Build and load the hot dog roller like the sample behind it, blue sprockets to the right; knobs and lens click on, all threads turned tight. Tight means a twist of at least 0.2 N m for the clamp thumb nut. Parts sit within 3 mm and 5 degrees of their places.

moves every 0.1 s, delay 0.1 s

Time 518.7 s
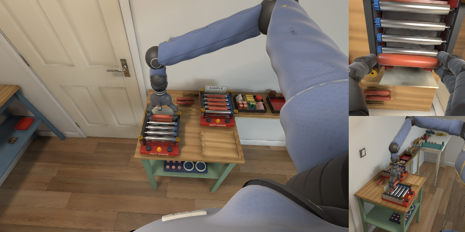C552 R483679391501600500400501507117t500429677i515569678m485569678e580548388 E481551

R499513496e499511500
Re502505501
R499499499
hold
hold
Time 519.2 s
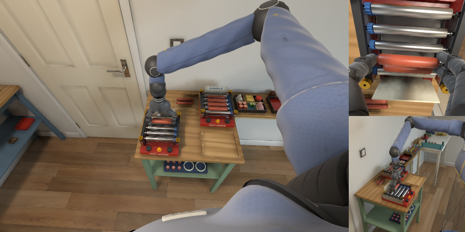C552 R482686389500600500400500507117t500429677i515569678m485569678e578552388 E481551

hold
R500501498500500502500
R500504498501500504500
R500506498501499504500
R500506498501499503500
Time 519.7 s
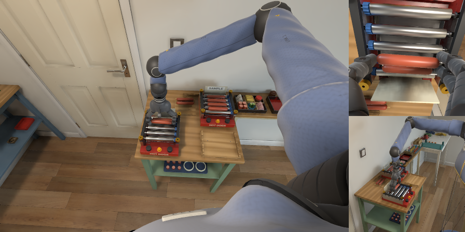C552 R482686389499600500400499507117t500429677i515569678m485569678e580554388 E481551

R499506498
R499507498500500501500
R499507498
R500506499
hold
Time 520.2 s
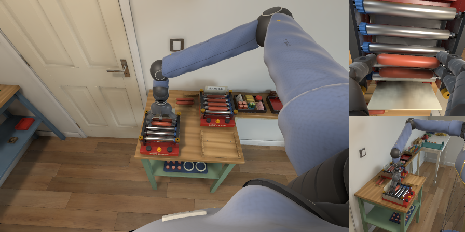C552 R481691388495600501400495506117t500429677i515569678m485569678e582557387 E481551

hold
hold
hold
Rt500505500i500497500m500497500
Rt500502500i500499500m500499500
Rt500499500i500501500m500501500
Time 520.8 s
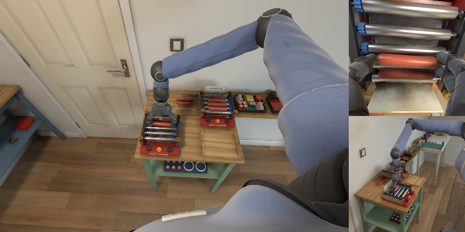C552 R482692389494600501400494506117t500429677i515569678m485569678e582558387 E481551

R499499498t500498500i500502500m500502500
Rt500496500i500503500m500503500
Ri500503500m500503500
Ri500503500
hold
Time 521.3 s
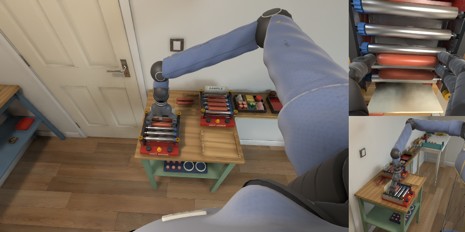C552 R481692388494600501400494506124t500426677i515572678m485572678e582558387 E481551

hold
Rm500501500
R500497499
R500488499
R500477500i500501500e503485500
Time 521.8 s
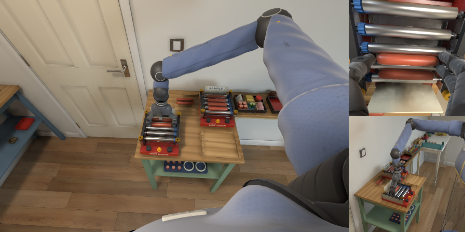C552 R481692388494600501400494506126t500425677i515573678m485573678e582558387 E481551

R502466504
R506459510
R513459521500500499500
R521470531e517479495
R525483540499499499500
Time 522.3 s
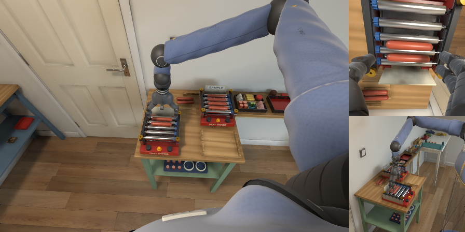C552 R485673394495600501400495506127t500425677i515574678m485573678e588545386 E481551

R527495544500499498500
R528507543
R528510544500500498500
R527516542e505507499
R526519542e501508500
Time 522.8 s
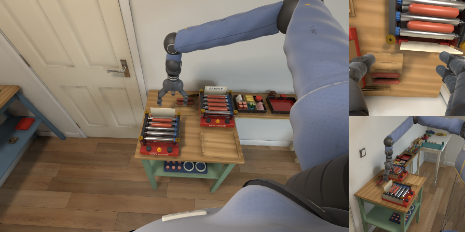C552 R499674416497600500400497505127t500425677i515574678m485573678e595545383 E481551

R525521540501499499500
R525524539
R524528537501500499500
R522530535501500498500
R518528529e485517504
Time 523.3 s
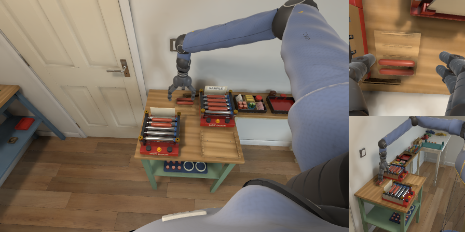C552 R512685436498600499400498504127t500425677i515574678m485573678e594551384 E481551

R514526522
R508520514
R504516505
R501507501
R500501499
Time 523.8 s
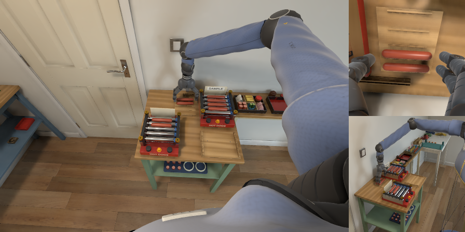C552 R521700449500600499400500504127t500425677i515574678m485573678e589558385 E481551

hold
hold
R499503499
R500508499
R500510499
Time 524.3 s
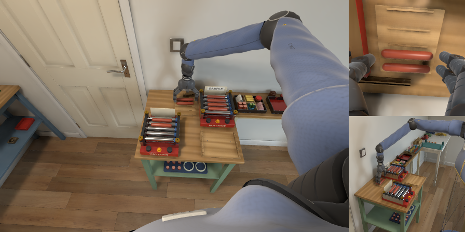C552 R521701450500600500400500504127t500425677i515574678m485573678e589559385 E481551

R500508500
R500509499
R500510498
R500510498
R499508499
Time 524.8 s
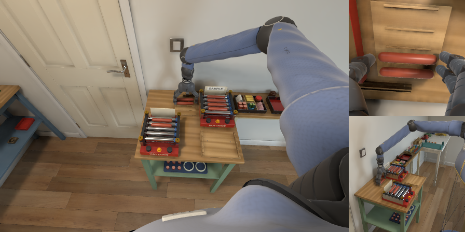C552 R521708450500600500400500504127t500425677i515574678m485573678e587563385 E481551

R499504499
hold
hold
hold
hold
Rt500504500i500497500m500497500
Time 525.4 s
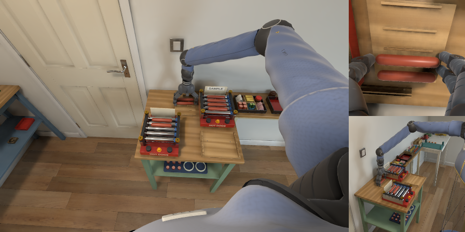C552 R521711450500600500400500504127t500425677i515574678m485573678e587565385 E481551

Rt500505500i500496500m500496500
Ri500496500m500496500
Rt500501500i500496500m500496500
Rt500499500i500499500m500499500
Rt500503501i500498501m500497501
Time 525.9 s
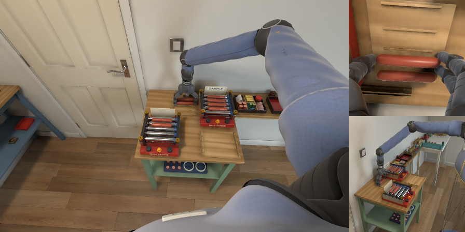C552 R521711450500600500400500504121t500428677i515571678m485571678e587565385 E481551

R500497499t500506501i500497501m500497501
R499488499e498495501
R499477498t500506500i500495500m500496500e501487501
R498464497e504481501
R497456493m500495500e508477499
R493451488t500506501
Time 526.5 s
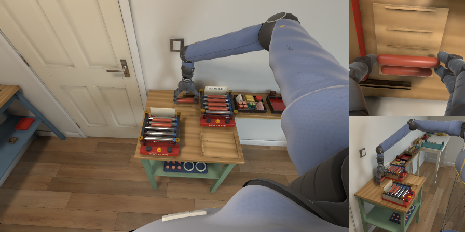C552 R521704449500600500400500504118t500429677i515570678m485570678e589559385 E481551

R489449482i500495501m500495501
R485454474t500507501
R481460466499501499500
R477470459e502484499
R475479456500501500500
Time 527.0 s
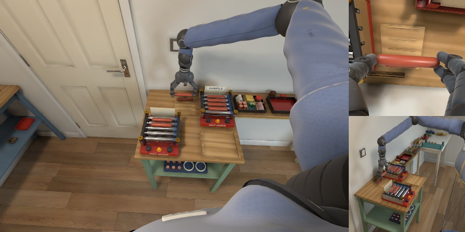C552 R514678439500600501400500504117t500429677i515569679m485569678e596546383 E481551

R473487453
R473494452499501500500
R472500451e487504504
R472504452499501500500e484504505
R472507452
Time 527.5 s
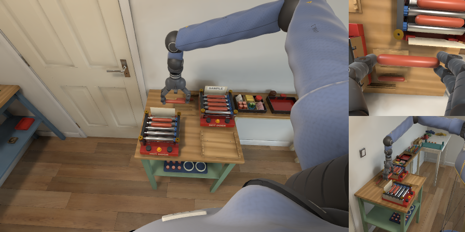C552 R501673415500600501400500506117t500429677i515569679m485569679e594543384 E481551

R473510452
R474514453499501500500
R474515456
R478516461e479514505
R481514467
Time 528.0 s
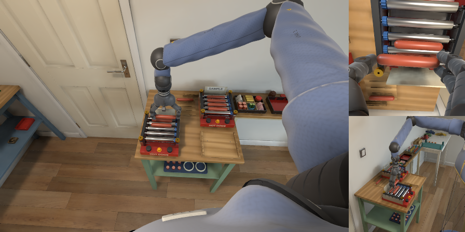C552 R488679393500600500400500508117t500430677i515569679m485569679e584550387 E481551

R487511476
R492508484
R496504493
R498500497
hold
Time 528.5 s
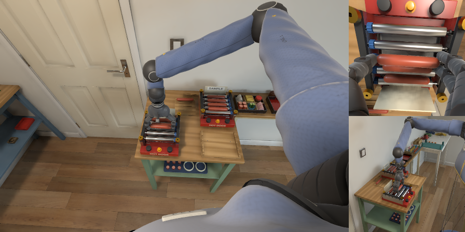C552 R481686380500600500400500508117t500430677i515569679m485569679e577554388 E481551

hold
R500502498501500502500
R501504497501500504500
R502505497500499504500
R501505498500499504500
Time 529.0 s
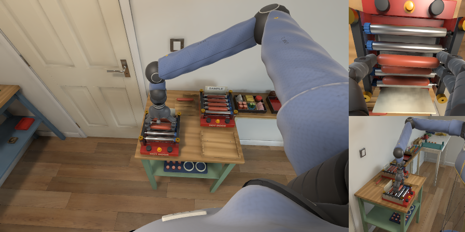C552 R481687379497600500400497508117t500430677i515569679m485569679e580555388 E481551

R500506498
R499507498
R499507499
R500506498
R500503498
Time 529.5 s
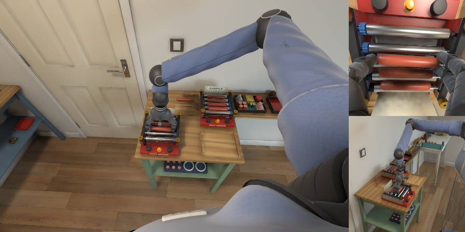C552 R481691379494600500400494507117t500430677i515569679m485569679e582558387 E481551

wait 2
Ri500496500m500495500
Rt500503500i500498500m500498500
Rt500499500i500501500m500501500
Rt500498500i500502500m500502500
Rt500497500i500503500m500503500
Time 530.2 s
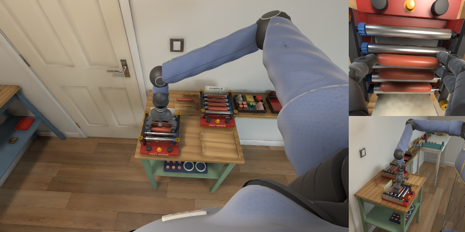C552 R481692379494600500400494507118t500429677i515569678m485569678e582559387 E481551

Rt500497500i500503500m500503500
hold
Rt500498500
Ri500501500m500501500
R499493499i500501500m500501500e500495500
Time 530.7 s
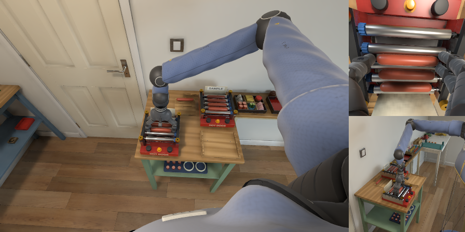C552 R481692379494600500400494507125t500425677i515573679m485572678e582559387 E481551

R500483499e502488500
R501472502m500501500
R503465505
R507462516500500499500
R513465526e515475496
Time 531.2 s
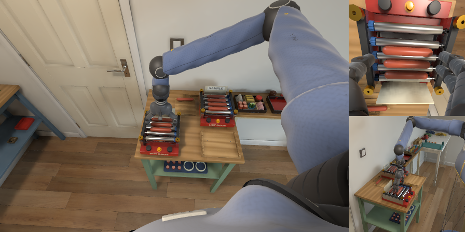C552 R482679381494600501400494507127t500424677i515573679m485574679e585552387 E481551

R517473536
R520484542500499499500
R522495544500499498500
R522500545
R521505544
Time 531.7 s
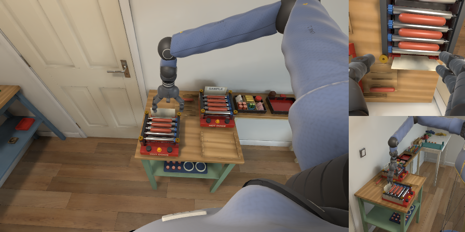C552 R492672402496600500400496506127t500424677i515573679m485574679e593545384 E481551

R521508544501500499500e503501499
R522511543
R521513542501499498500
R521516541
R520517542
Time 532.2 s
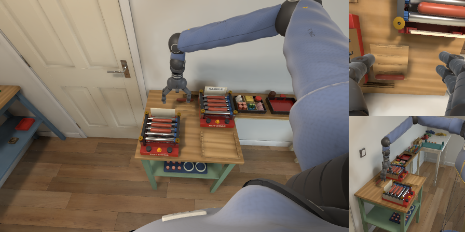C552 R503678424497600500400497505127t500424677i515573679m485574679e595546383 E481551

R520520541501500499500
R519521539e487512504
R518523538501500499500
R518524537
R515522532501499499500
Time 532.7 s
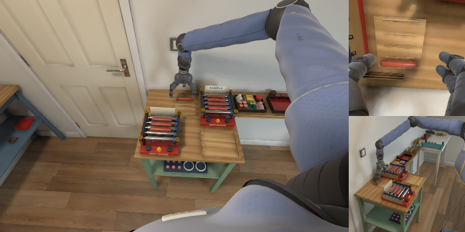C552 R516688448499600499400499504127t500424677i515573679m485574679e590550385 E481551

R513523525
R509519517
R505515508
R501508503
hold
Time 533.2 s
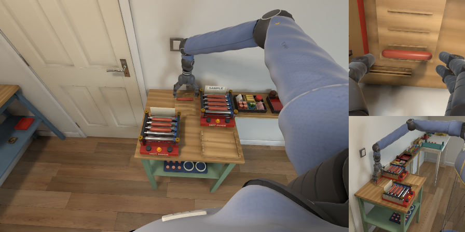C552 R521699459500600500400500503127t500424677i515573679m485574679e584558386 E481551

hold
R500499498
R500504499
R500508499
R500509499
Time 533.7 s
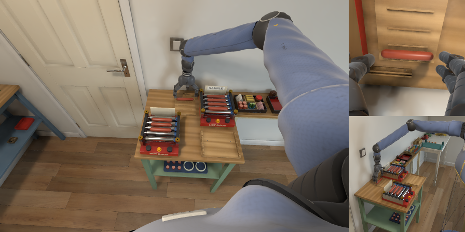C552 R521701459500600500400500503127t500424677i515573679m485574679e583560386 E481551

R500509500
R500509499500501500500e490507501
R499510498e490510501
R499510498e491511501
R500510498
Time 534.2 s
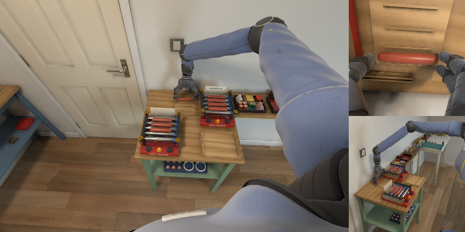C552 R521708459500600500400500504127t500424677i515573679m485574679e581564386 E481551

hold
R500500499
hold
hold
Rt500505500i500497500m500497500
Rt500506500m500496500
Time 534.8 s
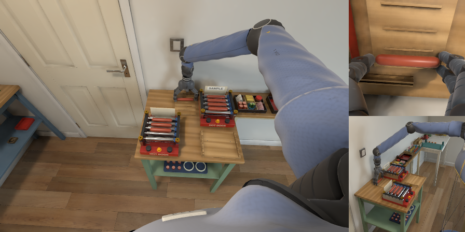C552 R522710459500600500400500504127t500424677i515573679m485574679e580565386 E481551

Ri500496500
Rt500498500i500501500m500501500
Rt500501500i500499500m500499500
Rt500505501i500497500m500496500
R499496498i500496501
R499487498t500506501i500495501m500495501
R499475498i500495501m500495501
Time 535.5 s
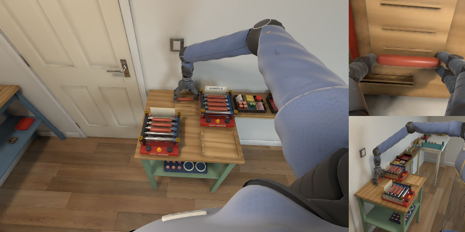C552 R521710459500600500400500504120t500429677i515571678m485570678e580565386 E481551

R498463496i500495500
R496455491
R493450484t500506500e511472499
R490451476500500499500
R485456468
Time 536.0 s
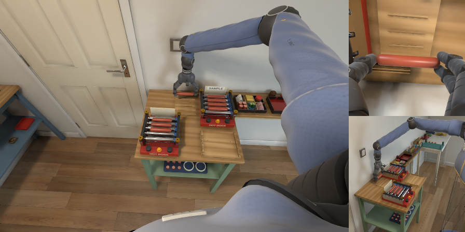C552 R520692456499600501400499505118t500429677i515569678m485569679e587554385 E481551

R482463461
R479472456
R477479451499501500500e505490498
R476487448e502493499
R476493448
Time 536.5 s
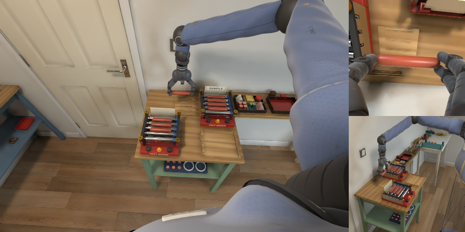C552 R510674436500600501400500505117t500430677i515569678m485569679e595543383 E481551

R475497447
R475500448499501500500
R476504449
R476507448e488508504
R476509447e483507505
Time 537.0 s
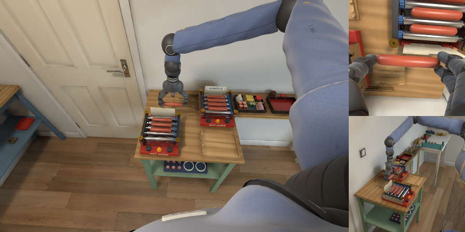C552 R498673409500600501400500507117t500430677i515569678m485569679e593544384 E481551

R477510449
R476512450500501500500
R478514452
R480514457
R484513464499500500500
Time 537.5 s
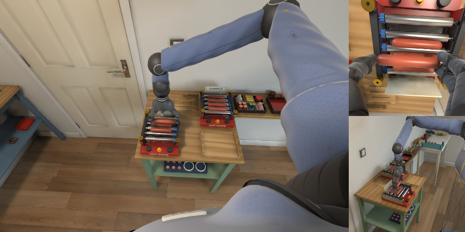C552 R485681382501600501400500508117t500430677i515569678m485569679e582550387 E481551

R488511473e486510503
R492507483e492505501
R496503491
hold
hold
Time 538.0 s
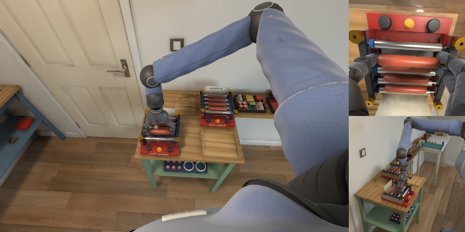C552 R480686371501600501400500508117t500430677i515569678m485569679e574554389 E481551

hold
R501502498500500503500
R502506497500500504500
R503507497500499505500
R501506498501499505500
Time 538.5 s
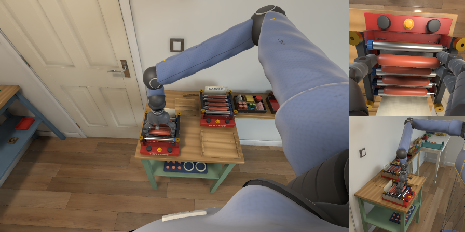C552 R480687370498600500400498508117t500430677i515569678m485569679e578556388 E481551

R501507499
R500508498
R498507499
R498506499
hold
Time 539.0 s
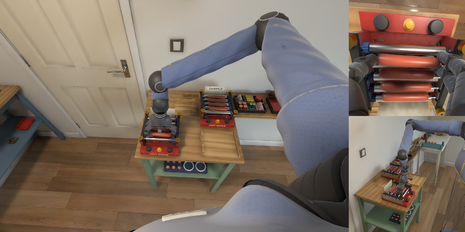C552 R481692370493600501400493507117t500430677i515569678m485569679e581560387 E481551

hold
Rt500506501i500495501m500495500
R500500498
hold
Rt500503500i500497500m500498500
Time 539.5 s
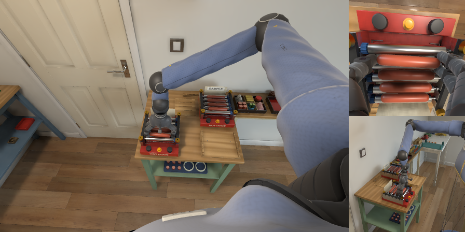C552 R480693370493600501401493507117t500430677i515570678m485569678e582561387 E481551

Rt500500499i500499500m500500501
Rt500498500i500502500m500502500
Rt500497500i500503500m500503500
Rt500497500i500504500m500504500
Rt500498500
